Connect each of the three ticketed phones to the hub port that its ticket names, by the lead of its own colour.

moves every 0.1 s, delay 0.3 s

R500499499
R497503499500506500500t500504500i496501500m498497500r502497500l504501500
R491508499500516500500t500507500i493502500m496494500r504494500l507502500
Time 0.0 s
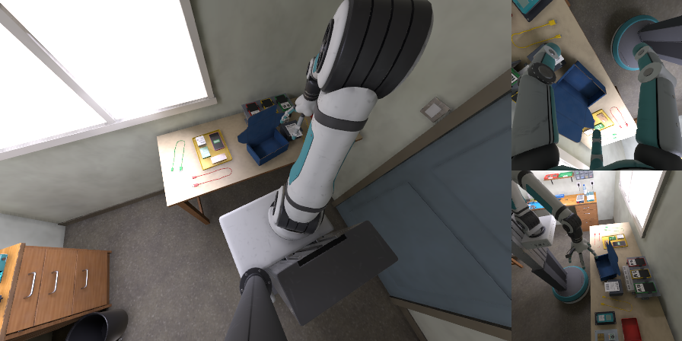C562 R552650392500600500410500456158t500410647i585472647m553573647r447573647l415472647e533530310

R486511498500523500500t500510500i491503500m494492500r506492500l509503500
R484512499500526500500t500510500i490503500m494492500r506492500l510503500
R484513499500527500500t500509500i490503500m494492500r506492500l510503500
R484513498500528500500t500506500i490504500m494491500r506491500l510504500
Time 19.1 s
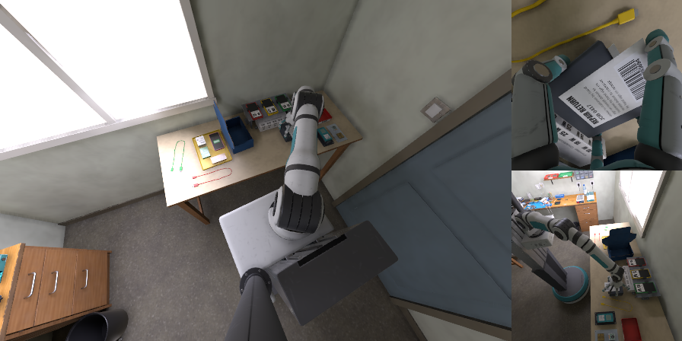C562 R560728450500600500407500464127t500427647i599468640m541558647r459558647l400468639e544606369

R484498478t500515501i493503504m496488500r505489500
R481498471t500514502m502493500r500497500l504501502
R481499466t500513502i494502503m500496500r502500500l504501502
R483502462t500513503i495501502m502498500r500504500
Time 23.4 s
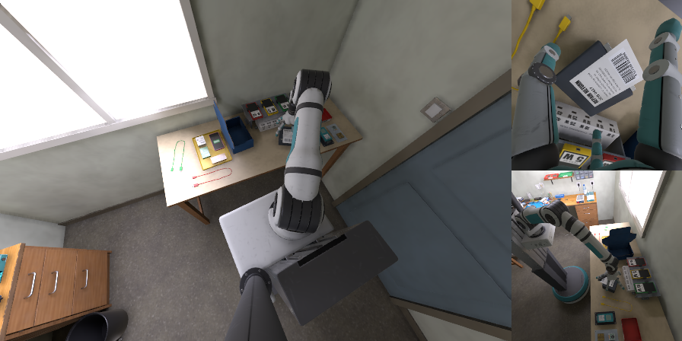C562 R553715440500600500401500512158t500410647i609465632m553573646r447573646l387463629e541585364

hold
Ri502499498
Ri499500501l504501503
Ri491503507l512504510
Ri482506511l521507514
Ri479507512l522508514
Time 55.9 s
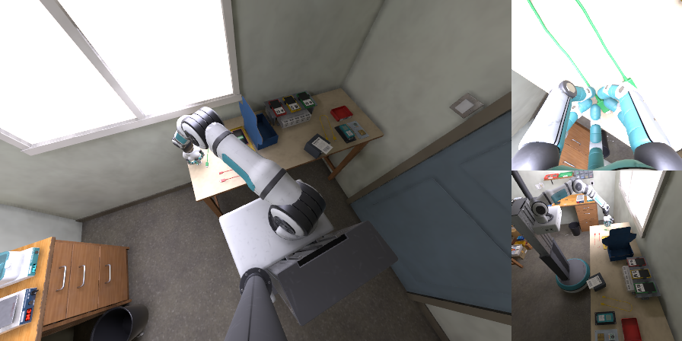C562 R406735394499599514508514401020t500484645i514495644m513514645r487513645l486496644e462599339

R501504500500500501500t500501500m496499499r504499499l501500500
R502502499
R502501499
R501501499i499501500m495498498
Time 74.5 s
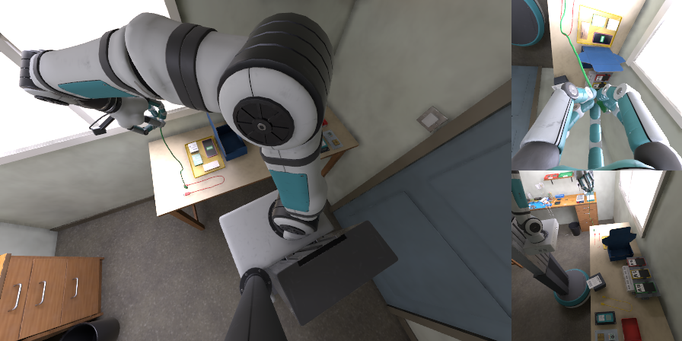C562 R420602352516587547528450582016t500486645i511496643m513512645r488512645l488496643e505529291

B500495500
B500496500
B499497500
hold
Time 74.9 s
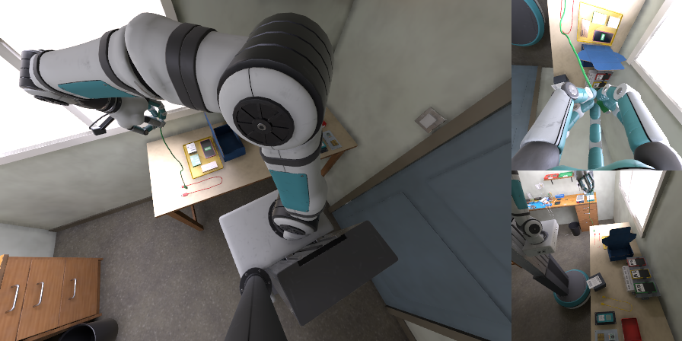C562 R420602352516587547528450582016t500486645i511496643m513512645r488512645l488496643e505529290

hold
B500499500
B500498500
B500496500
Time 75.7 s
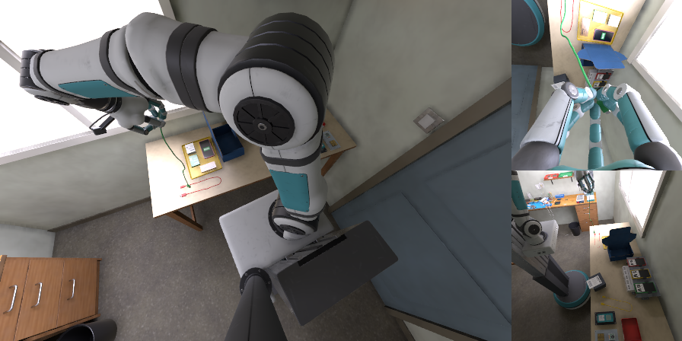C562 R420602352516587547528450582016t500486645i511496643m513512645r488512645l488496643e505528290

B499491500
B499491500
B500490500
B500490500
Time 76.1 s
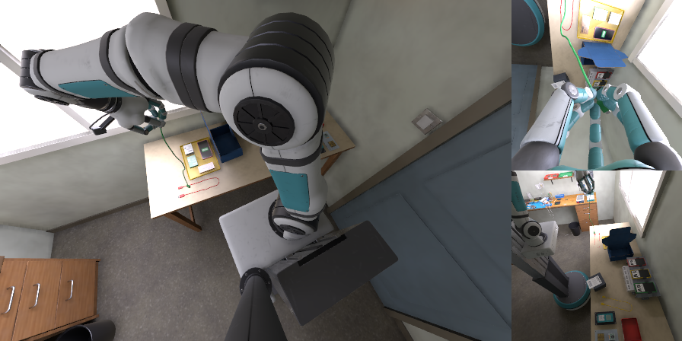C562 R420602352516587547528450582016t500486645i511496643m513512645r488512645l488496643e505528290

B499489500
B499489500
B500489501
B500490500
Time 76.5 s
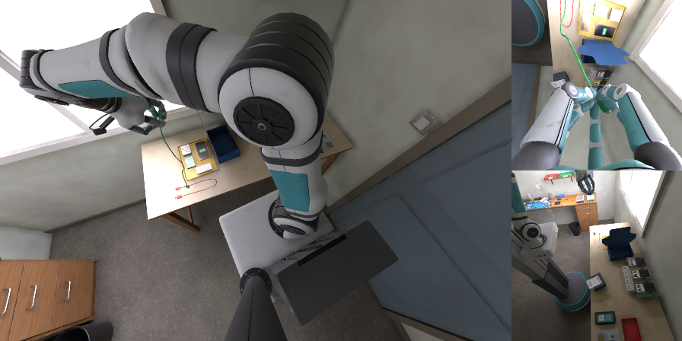C562 R420602352516587547528450582016t500486645i511496643m513512645r488512645l488496643e505529290

B499490500
B499491500
B500492500
B500492500
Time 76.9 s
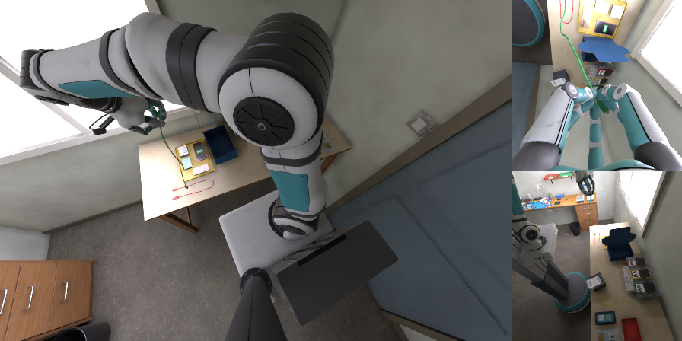C562 R420602352516587547528450582016t500486645i511496643m513512645r488512645l488496643e505529290

B500493500
B499494500
B500495500
B500496500
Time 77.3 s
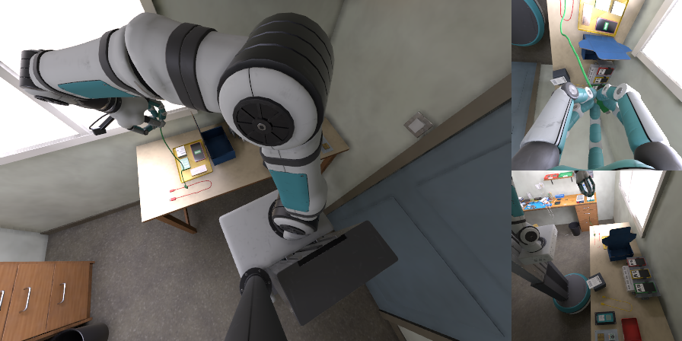C562 R420602352516587547528450582016t500486645i511496643m513512645r488512645l488496643e505529290

hold
hold
B500499500
B500498500
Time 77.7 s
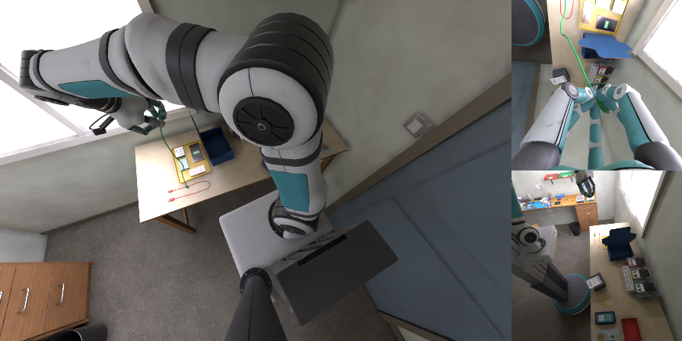C562 R420602352516587547528450582016t500486645i511496643m513512645r488512645l488496643e505529290

B500496500
B499495500
B499493500
B500492500
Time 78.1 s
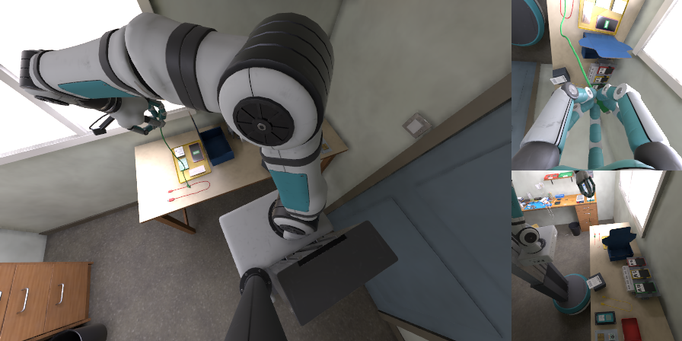C562 R420602352516587547528450582016t500486645i511496643m513512645r488512645l488496643e505529291

B500491500
B499491500
B499490500
B500490500
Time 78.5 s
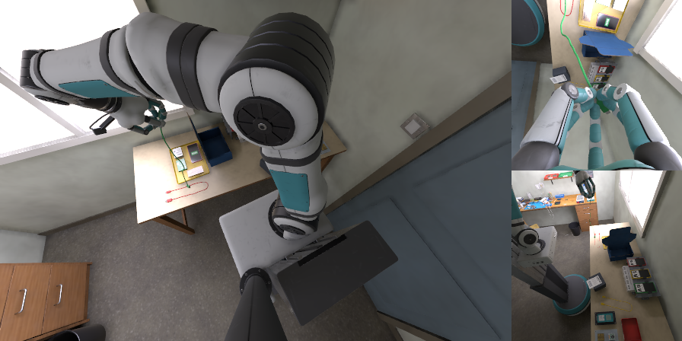C562 R420602352516587547528450582016t500486645i511496643m513512645r488512645l488496643e505528291

B500490500
B499490500
B499490500
B500491500
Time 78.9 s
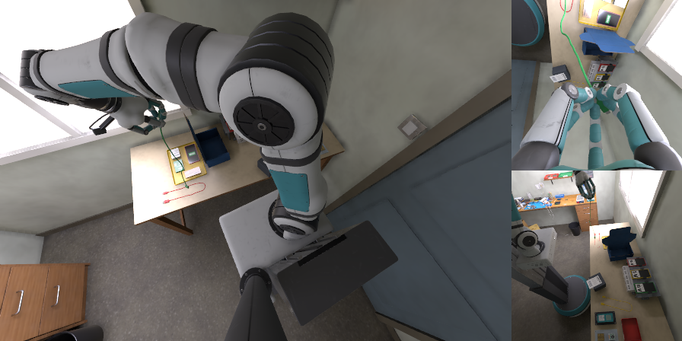C562 R420602352516587547528450582016t500486645i511496643m513512645r488512645l488496643e505529291

B500492500
B500494500
B500495500
B500496500
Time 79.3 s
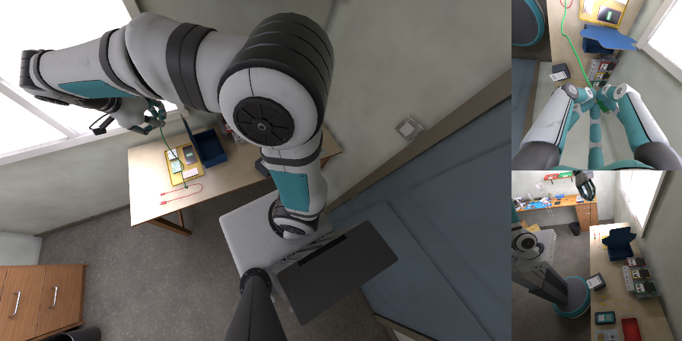C562 R420602352516587547528450582016t500486645i511496643m513512645r488512645l488496643e505529290

hold
B499497500
B499489500
B499475500
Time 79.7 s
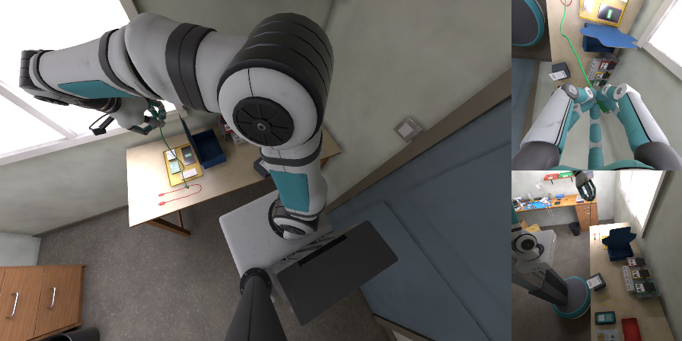C562 R420602352516587547528450582016t500486645i511496643m513512645r488512645l488496643e505529290

B498461500
B497449500
B497442500
B497440500
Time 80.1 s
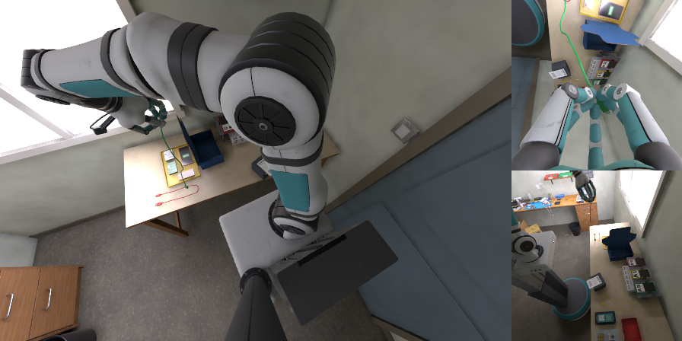C562 R421602353516587547528450582016t500486645i511496643m513512645r488512645l488496643e508528291

B497442500
B498448501
B498458501
B498470500
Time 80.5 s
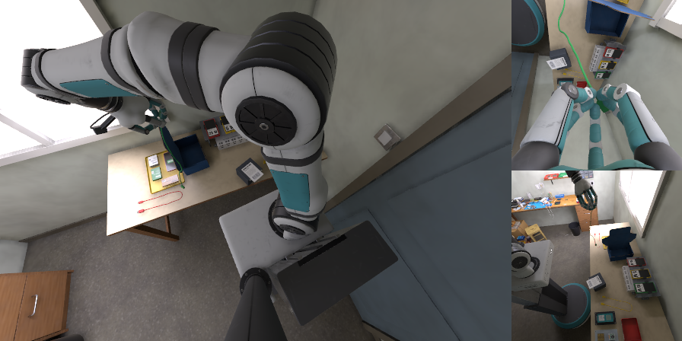C562 R420602352516587547528450582016t500486645i511496643m513512645r488512645l488496643e505529290

B499484499
hold
hold
hold
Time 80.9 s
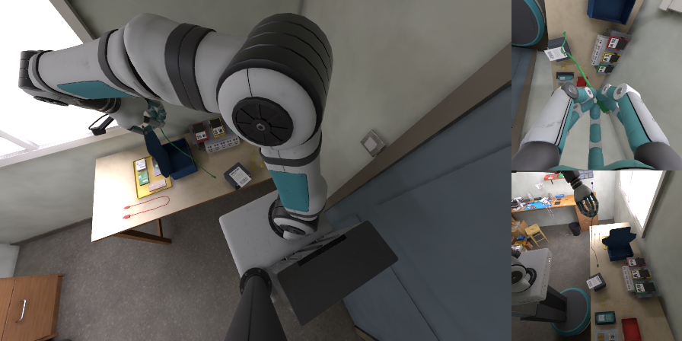C562 R419602352516587547528450582016t500486645i511496643m513512645r488512645l488496643e503529290

hold
hold
hold
hold
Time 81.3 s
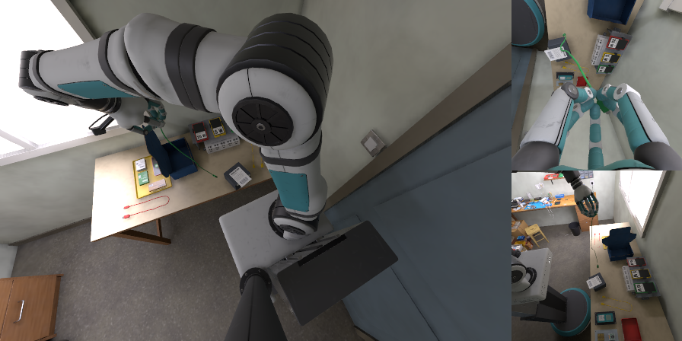C562 R420602352516587547528450582016t500486645i511496643m513512645r488512645l488496643e506529291

hold
hold
hold
R503500500
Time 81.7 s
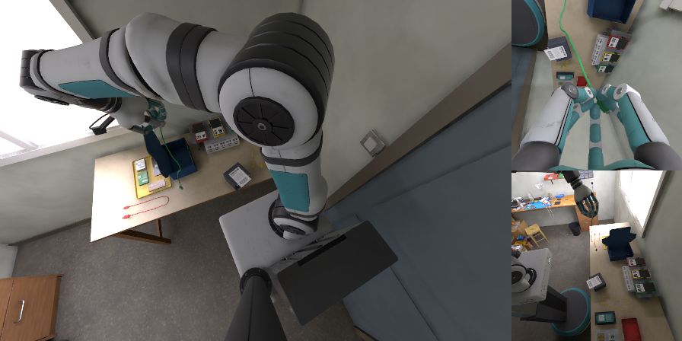C562 R420602352516587547528450582016t500486645i511496643m513512645r488512645l488496643e505529290

R504505502
R506510505499500500500
R507513506
R507513506499500501500
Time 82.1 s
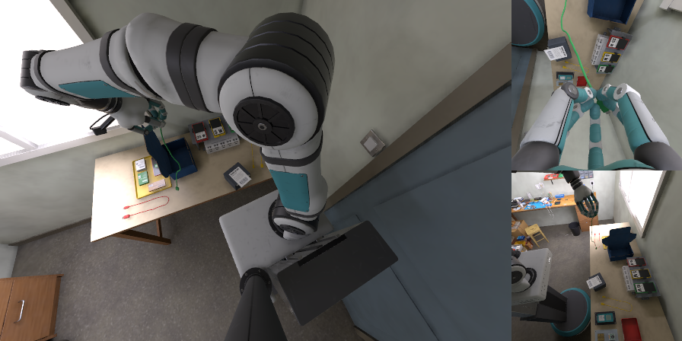C562 R420603353516587547528450582016t500486645i511496643m513512645r488512645l488496643e505529291

R507513506499500501500
R507513506
R507513505499500500500
R507513505
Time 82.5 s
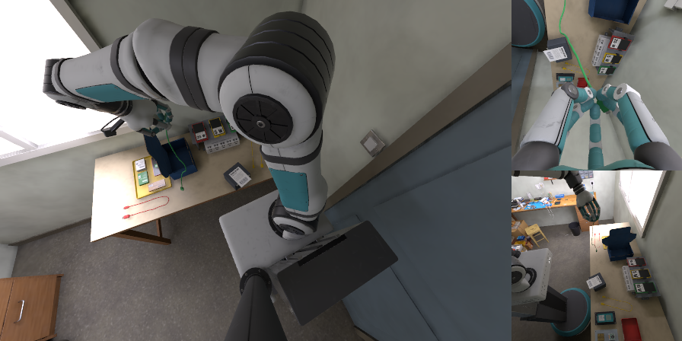C562 R423609355516588546529452583016t500486645i511496643m513512645r488512645l488496643e505529291

R506510504499500501500
R504507503
R503504502
R502503501
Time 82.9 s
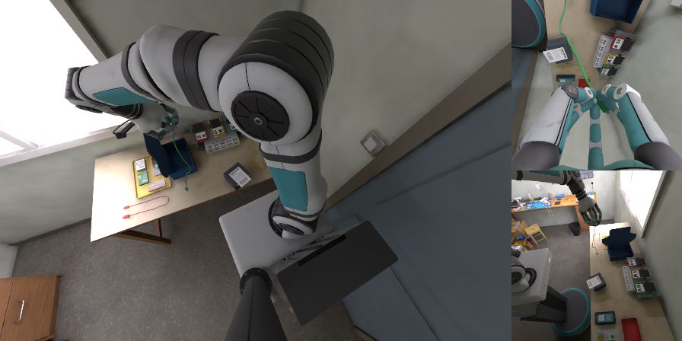C562 R425615358515588545529453583016t500486645i511496643m513512645r488512645l488496643e505529292

R502502501
R502503501
R502503500499500500500
R502502500
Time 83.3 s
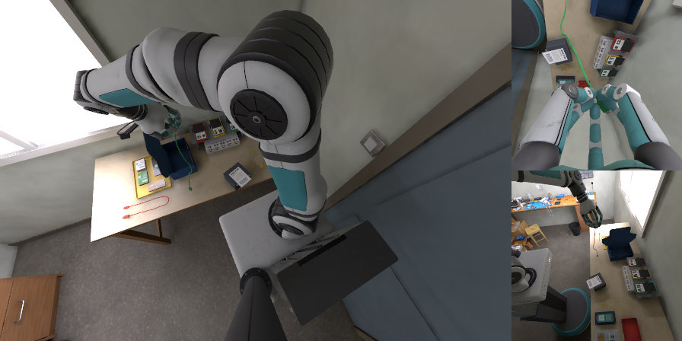C562 R425617358515588544529453583016t500486645i511496643m513512645r488512645l488496643e505529293

R502502501
R503502501
R503502501
R502502501
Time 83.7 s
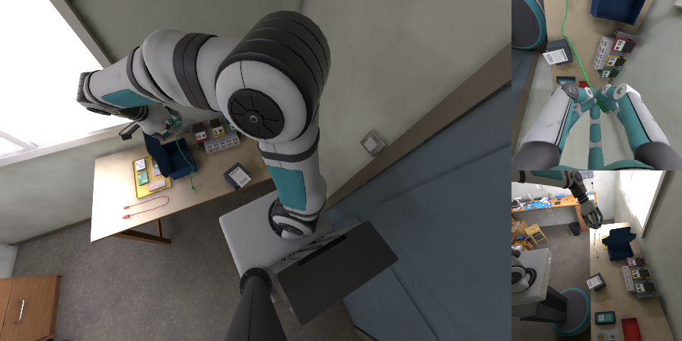C562 R425618359515589544529454584016t500486645i511496643m513512645r488512645l488496643e504529293

R502503501
R503503501
R503502501499500501500
R503503503
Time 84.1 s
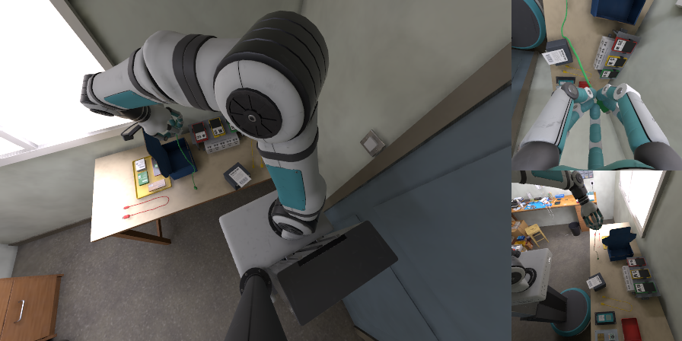C562 R425620359515589544529454584016t500486645i511496643m513512645r488512645l488496643e504529293

R506505509499500500500
R508508516498500500500
R510510521498500501500
R511511523498500501500
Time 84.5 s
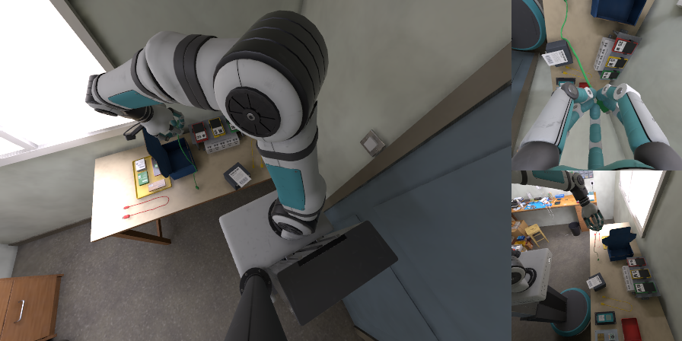C562 R426622361515589542529455584016t500486645i511496643m513512645r488512645l488496643e504529294

R511512522497500501500
R511513522497500502500
R512516525496500502500
R514520528495501502500
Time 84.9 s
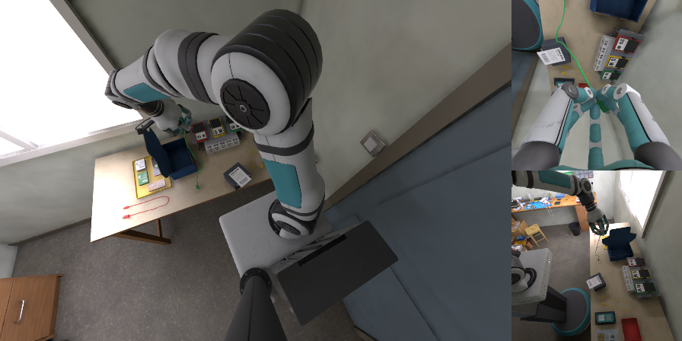C562 R430627371514591539530459586016t500486645i511496643m513512645r488512645l488496643e502530298

R515523531495501502500
R516526533494500502500
R516527533494500503500
R516529532494501503500
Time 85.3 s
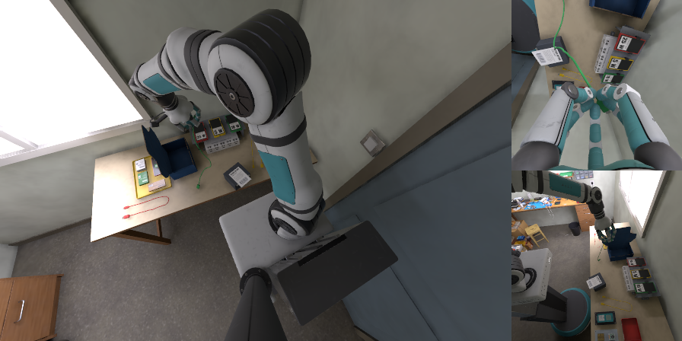C562 R435636383512594532532466588016t500486645i511496643m513512645r488512645l488496643e500533305

R516530530494501503500
R515532529494501502500
R514533528494501502500
R513534527494501503500
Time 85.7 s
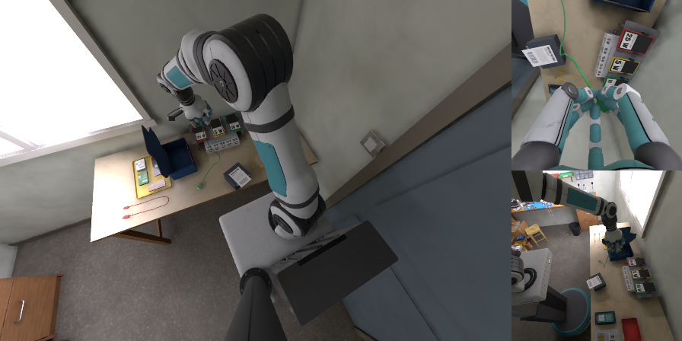C562 R441649396508597523534476591016t500486645i511496643m513512645r488512645l488496643e497538316

R513534526494501503500
R513535525494501503500
R512536525494501503500
R512537524494501503500
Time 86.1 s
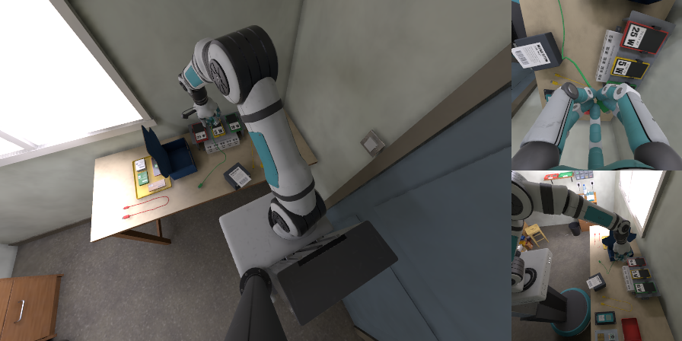C562 R446664408505599513536486592016t500486645i511496643m513512645r488512645l488496643e494547330

R511537522494501503500
R511536520495501503500
R510535518495501502500
R509533515496501502500
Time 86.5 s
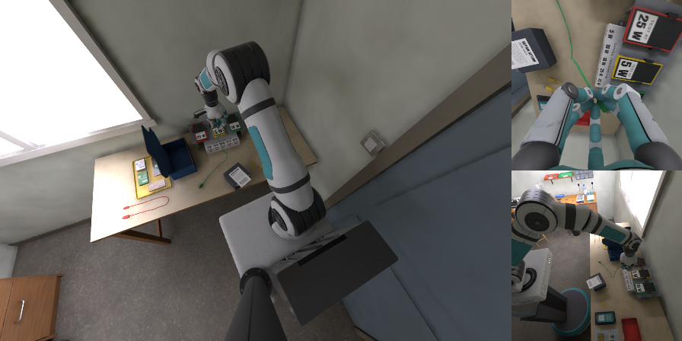C562 R451680418501600503538497593016t500486645i511496643m513512645r488512645l488496643e493560343

R507520509497501502500
R503506503
hold
R501498499501500500500
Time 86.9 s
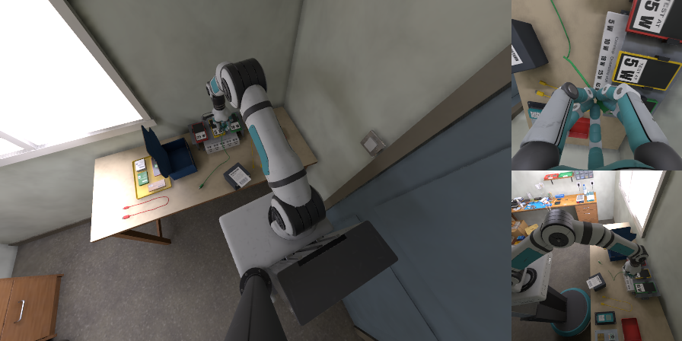C562 R454693424499600497539504592016t500486645i511496643m513512645r488512645l488496643e492571351

R502500500
R504513506498501501500
R507527512496501502500
R509532514496501502500
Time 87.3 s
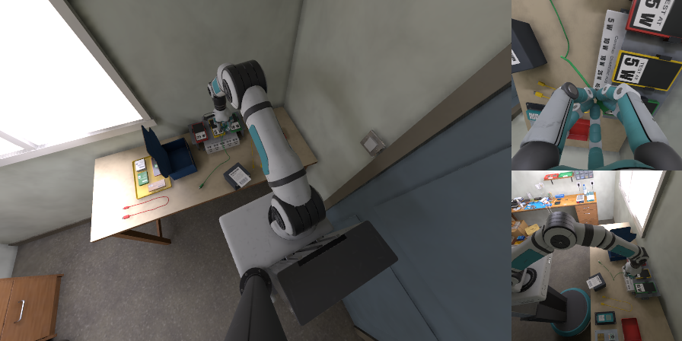C562 R454694425498600497539504592016t500486645i511496643m513512645r488512645l488496643e493572352

R507527511497501502500
R505515506m494498499r505498498l501501500
hold
R501499499500500500500
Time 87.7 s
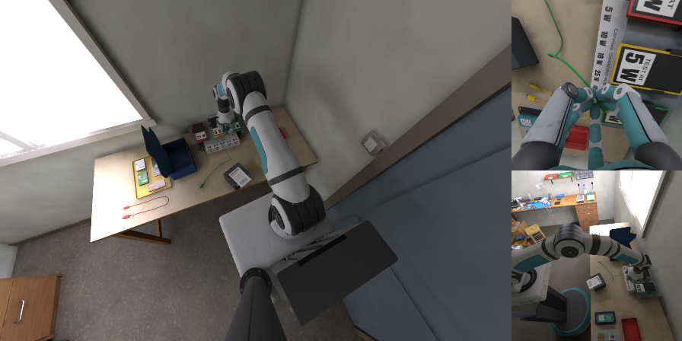C562 R456706429496600491541510591016t500486645i511496643m513512645r488512645l488496643e494585358

Rt500501500i499501500r506498498
Rl501500500
hold
R501498499
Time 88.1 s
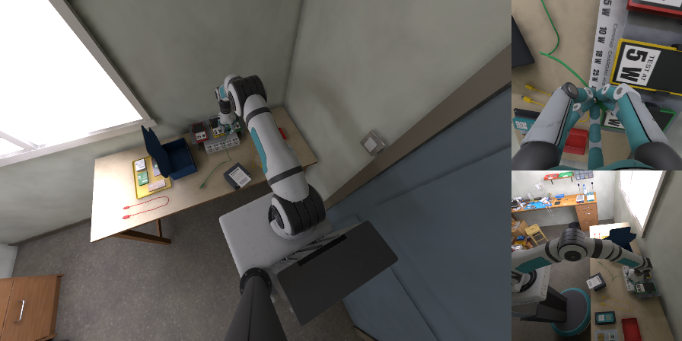C562 R457707430496599490541511591016t500486645i511496643m512511646r487511645l489496643e494587359

hold
hold
hold
hold
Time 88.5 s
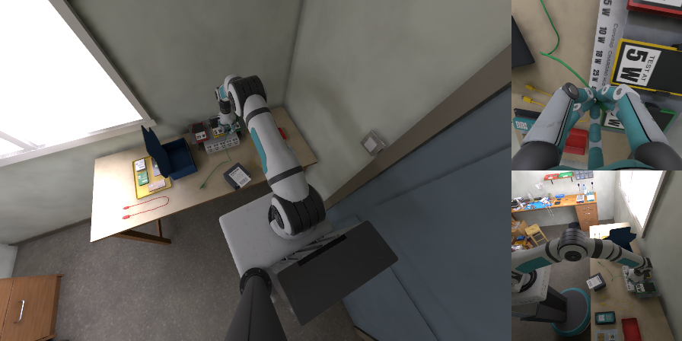C562 R457707430496599490541510591015t500487645i511497644m512511646r488511645l489496644e494587359

hold
hold
hold
hold
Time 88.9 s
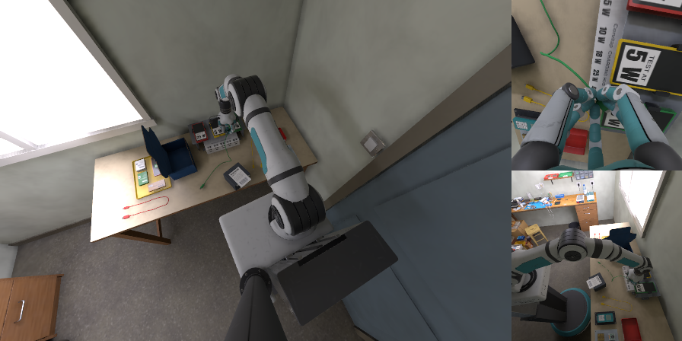C562 R457707430496599490541510591015t500487645i511497644m512511646r488511645l489496644e494587359

hold
hold
hold
hold
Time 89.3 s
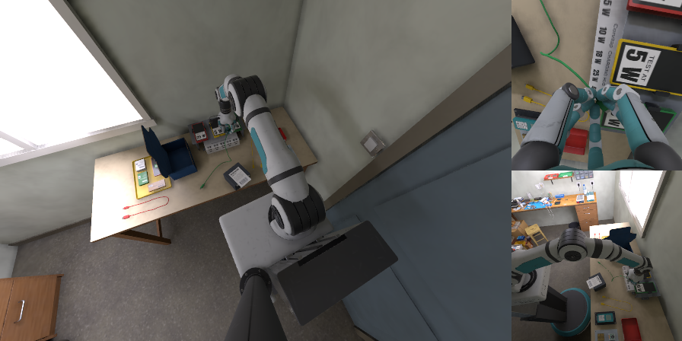C562 R457707430496599490541510591015t500487645i511497644m512511646r488511645l489496644e494587359

hold
hold
hold
hold
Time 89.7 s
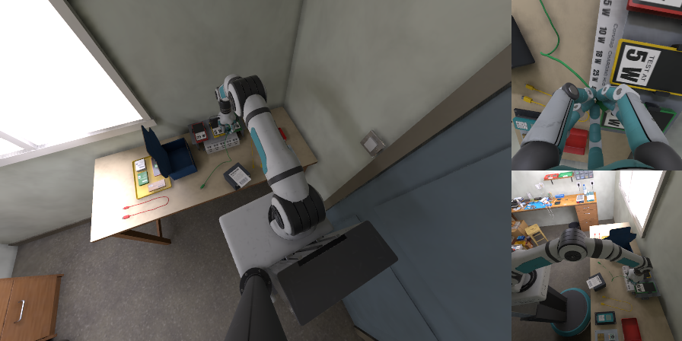C562 R457707430496599490541510591015t500487645i511497644m512511646r488511645l489496644e494587359

hold
hold
hold
hold
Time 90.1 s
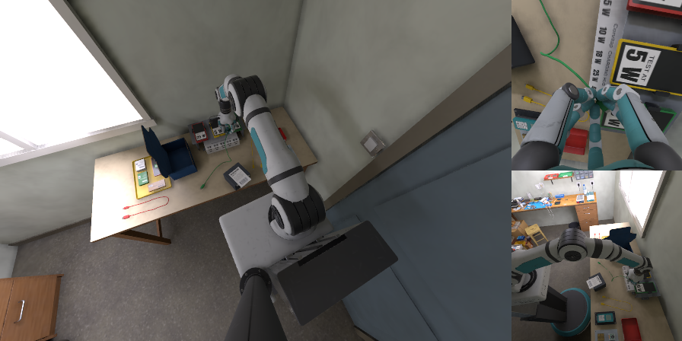C562 R457707430496599490541510591015t500487645i511497644m512511646r488511645l489496644e494587359

hold
hold
hold
hold
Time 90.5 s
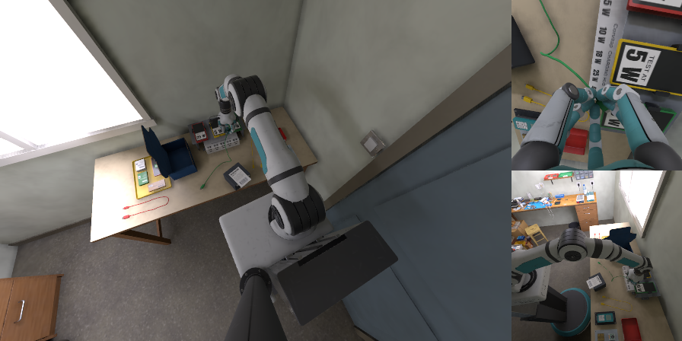C562 R457707430496599490541510591015t500487645i511497644m512511646r488511645l489496644e494587359

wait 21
R503502504
R505505509
R506507511
R505507510t500501499
R504508505
